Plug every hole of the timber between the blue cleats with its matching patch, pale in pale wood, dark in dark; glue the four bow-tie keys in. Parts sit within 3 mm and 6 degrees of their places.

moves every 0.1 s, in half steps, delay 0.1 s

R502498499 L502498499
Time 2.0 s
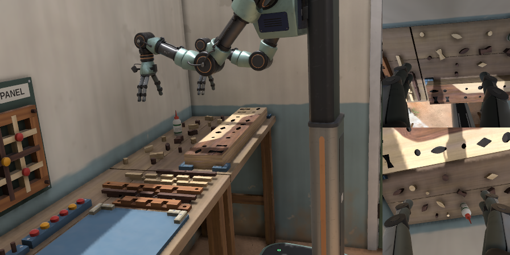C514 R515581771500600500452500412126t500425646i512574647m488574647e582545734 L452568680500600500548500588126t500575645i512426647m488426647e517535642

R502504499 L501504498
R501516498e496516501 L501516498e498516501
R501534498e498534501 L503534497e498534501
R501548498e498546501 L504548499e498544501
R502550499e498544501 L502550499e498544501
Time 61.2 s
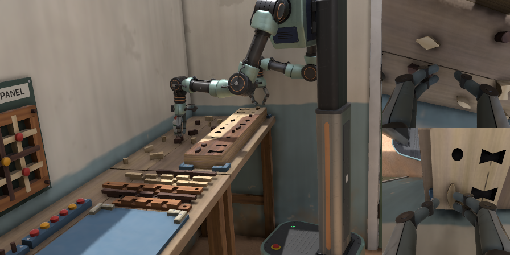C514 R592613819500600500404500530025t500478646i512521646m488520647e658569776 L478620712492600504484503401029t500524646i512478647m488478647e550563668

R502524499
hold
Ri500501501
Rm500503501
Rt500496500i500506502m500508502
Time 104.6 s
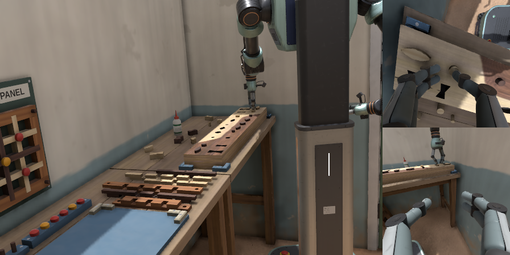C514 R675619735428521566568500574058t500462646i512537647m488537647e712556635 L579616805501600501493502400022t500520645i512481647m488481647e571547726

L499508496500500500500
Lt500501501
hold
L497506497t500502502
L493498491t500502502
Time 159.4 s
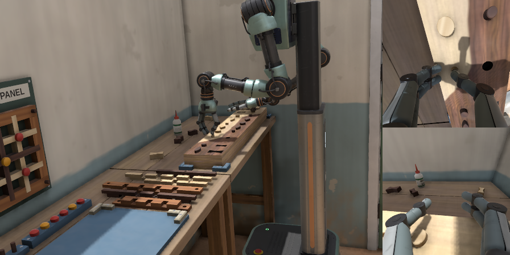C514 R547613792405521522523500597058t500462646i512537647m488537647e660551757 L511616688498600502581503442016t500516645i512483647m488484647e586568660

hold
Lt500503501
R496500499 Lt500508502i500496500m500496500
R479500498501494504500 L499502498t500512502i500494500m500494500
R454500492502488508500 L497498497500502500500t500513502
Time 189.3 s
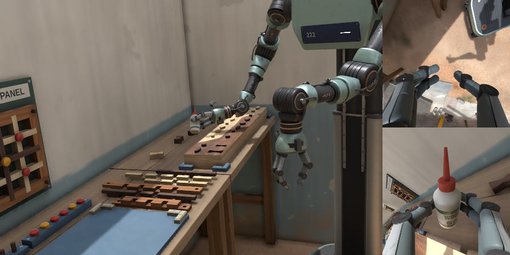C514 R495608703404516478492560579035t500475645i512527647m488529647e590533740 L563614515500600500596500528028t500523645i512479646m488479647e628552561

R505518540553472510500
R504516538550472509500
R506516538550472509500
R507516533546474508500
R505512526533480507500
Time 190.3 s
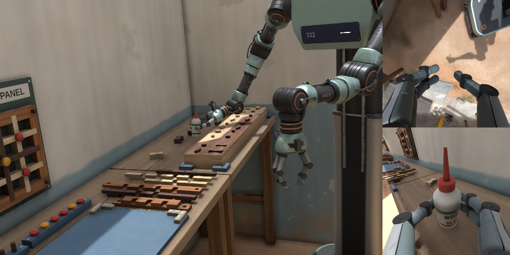C514 R496616717413526458456499590035t500475645i512526647m488529647e585531741 L563614515500600500596500528028t500523645i512479646m488479647e628552561

hold
hold
hold
R501496498
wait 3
B501497499
B502486496
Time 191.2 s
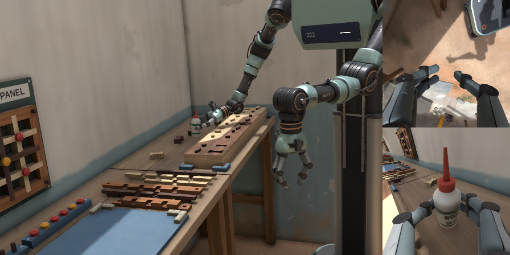C514 R496616717413526458456499590035t500475645i512526647m488529647e585531741 L563614515500600500596500528028t500523645i512479646m488479647e628552561

R502498501 B503472491
B505457486
B506446482
B507438480
B507438480
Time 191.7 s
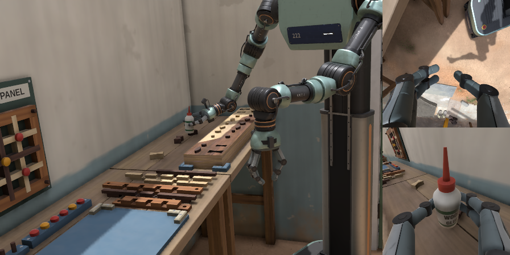C514 R486615736411526462460499592035t500475645i512526647m488529647e577531754 L544614531500600500597500524028t500523645i512479646m488479647e613551572

B507440480
B506446481
B505456485
B503469490
B502483494
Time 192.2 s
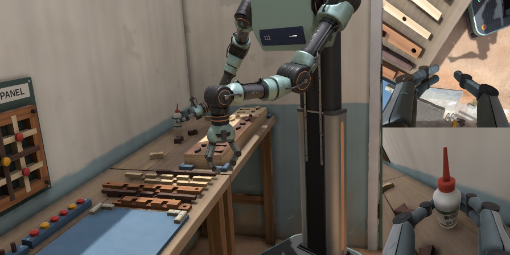C514 R471616766409526467466499594035t500475645i512526647m488529647e564530779 L516614558500600499598500517028t500523645i512479646m488479647e588552595

hold
hold
hold
hold
hold
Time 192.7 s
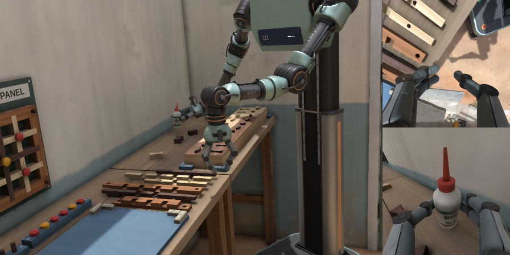C514 R471615768409526468467499594035t500475645i512526647m488529647e562530782 L515614559500600500599500517028t500523645i512479646m488479647e584552598

hold
hold
hold
hold
hold
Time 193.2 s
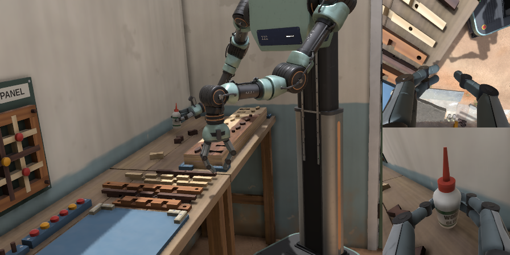C514 R471616769409526468467499594035t500475645i512526647m488529647e562531782 L514614560500600500599500517028t500523645i512479646m488479647e584552598

R501516498503500495500
R501534498504500493500
R503540495504500493500
R503534497503498495500
R503522497
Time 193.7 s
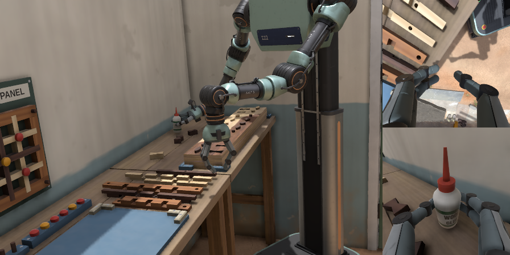C514 R471623768410531468466498594035t500475645i512526647m488529647e562535780 L514614560500600500599500517028t500523645i512479646m488479647e584552598

R504512499501500498500t500503500m500495499
R504506499t500501500i500499500m500498500
Rt500499500i500501500m500501500
Rt500498499i500503500m500503500
Rt500497500i500504500m500504500
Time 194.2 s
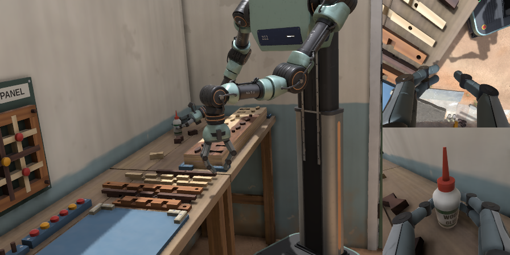C514 R471626768411532468466498594038t500473646i512527647m488529647e563538777 L514614560500600500599500517028t500523645i512479646m488479647e584552598

R504496501t500496500i500505500m500505500
R511492503t500490500i500509500m500508500
R522484506i500507500m500505500
R534476511
R548468516
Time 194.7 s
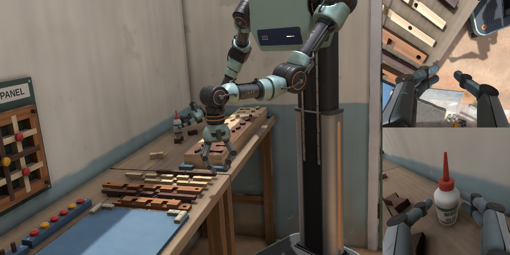C514 R474624769411532468466498594055t500464645i512536647m488537647e563536779 L514614560500600500599500517028t500523645i512479646m488479647e584552598

R557462518
R546468508497504503500
R526476491492508502500
R523482471484518502500
R529482455478528504500t500504500i500496500m500496500
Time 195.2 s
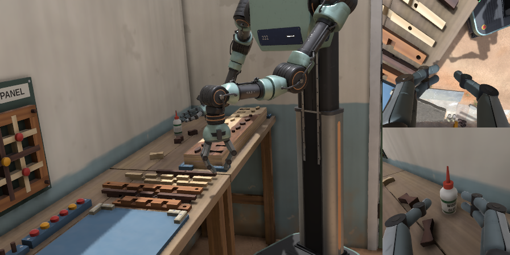C514 R483617770409531471470501595057t500462645i512536647m488537647e567526785 L514614560500600500599500517028t500523645i512479646m488479647e584551598

R538486448474536503500t500512500i500488500m500488500
R541486445469540502500t500512500i500488500m500488500
R539488448469542500500t500502499i500498499m500497499
R534488451469542500500t500506499i500495499m500495499
R528486457468540496500t500501500i500498500m500498500
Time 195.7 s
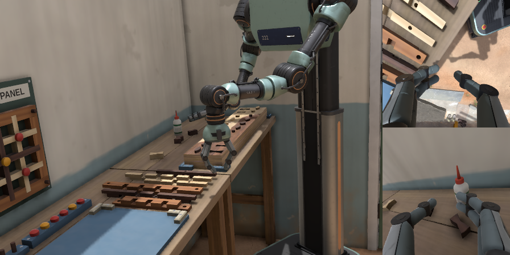C514 R492614758403525496503525597039t500472645i512527646m488528647e580529781 L514614560500600500599500517028t500523645i512479646m488479647e584551598

R522486459467540494500t500506499i500495499m500495499
R517488462467540493500t500505499i500496499m500496499
R510490462465542493500t500501500i500499500m500499500
R501490465462542492500t500502500i500498500m500498500
R489492468462544492500t500498501i500501501m500501501
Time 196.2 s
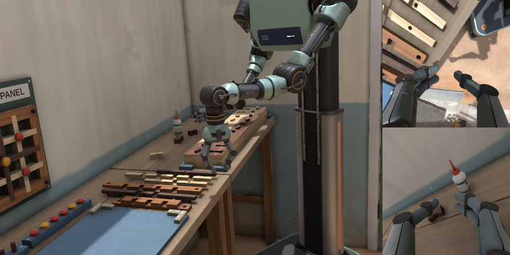C514 R496611747410535525541553574029t500477644i512523646m488523646e592537772 L514614560500600500599500517028t500523645i512479646m488479647e584551598

R472494473461546492500t500498501
R458496476461546492500
R444494476461548492500
R439494473462550492500
R440492465461552492500
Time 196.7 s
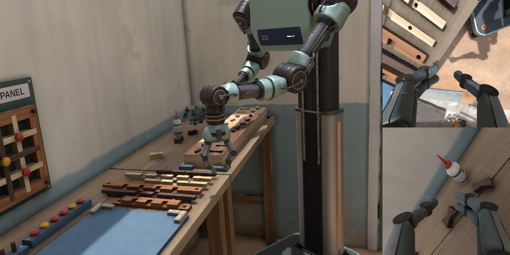C514 R486611742426551543566567534031t500475645i512524646m488524647e584546767 L514614560500600500599500517028t500523645i512479646m488479647e584551598

R448492454458552491500
R454498438455552487500
R463506425453550486500
R465514410449552487500
R465520402447554490500
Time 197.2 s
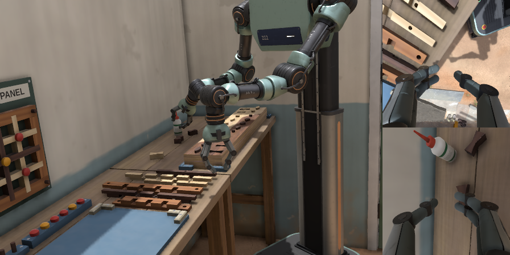C514 R474612726454576546575561474031t500475645i512524647m488524647e562559754 L514614560500600500599500517028t500523645i512479646m488479647e584552598

R459520395448556492500
R453520391450560491500
R449516390452562490500
R447510390456564491500
R446502388458566489500
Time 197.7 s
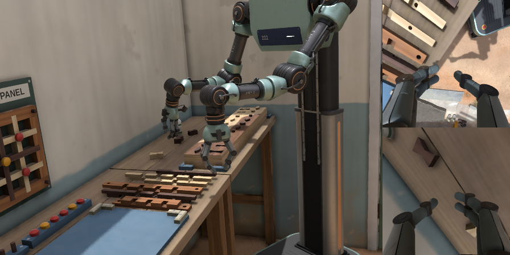C514 R463618699481595525549532419031t500475645i512524647m488524647e542565731 L514614560500600500599500517028t500523645i512479646m488479647e584552599

R450496387459566488500
R458494400467560486500
R469500417476550488500
R481506447485532492500
R493510475493516496500
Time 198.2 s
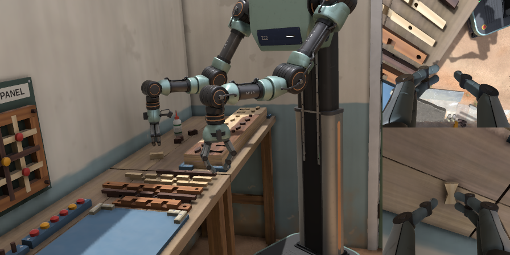C514 R451619672500600502500502400031t500475645i512524647m488524647e522558709 L514614560500600500599500517028t500523645i512479646m488479647e584552599

hold
R502500499
hold
hold
hold
hold
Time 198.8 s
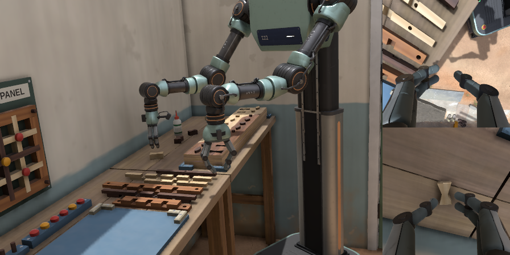C514 R451620671500600501498501400031t500475645i512524647m488524647e521557708 L514614560500600500599500517028t500523645i512479646m488479647e584552599

R501498502
R501498504
hold
hold
hold
R502516501 L511498503
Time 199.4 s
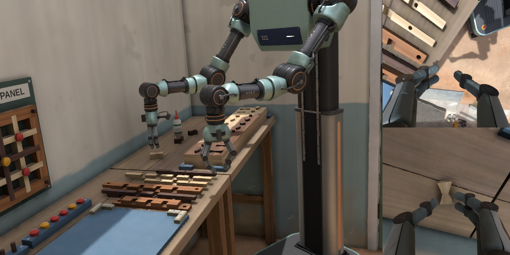C514 R451620671500600501498501400031t500475645i512524647m488524647e521557708 L514614560500600500599500517028t500523645i512479646m488479647e584552599

R502534501499500502500 L519496507
R502544501 L528496511
R503540503t500504500i500496500m500496500 L530496510
R502530501t500505500i500495500m500495500 L529498509
R502518499t500505500m500495500 L524498506502502499500
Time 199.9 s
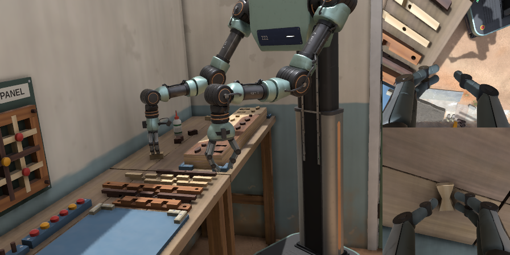C514 R451629672500600500498500400028t500477645i512522647m488522647e521557707 L519614562500600500599500517028t500523645i512479646m488479647e589556602

R502508499t500505500i500495500m500495500
Rt500505500i500495500m500495500 L506498500500500500500
Rt500505500i500495500m500495500
R504494499500498500500t500501500i500499500m500499500 L502498501
R507482496498494501500t500504498i500497498m500497498
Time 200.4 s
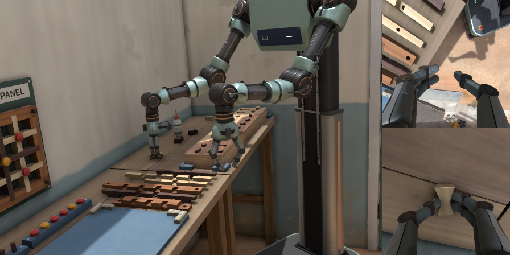C514 R450631671499600500498500400018t500482646i512517647m488517647e521557706 L521614562500600500599500516028t500523645i512479646m488479647e590557603

R514464490497488503500t500506497i500496498m500496498
R527436478494476510500t500507497i500495498m500494498
R543414467494462514500t500506498
R558414453493446521500
R568428444493436527500
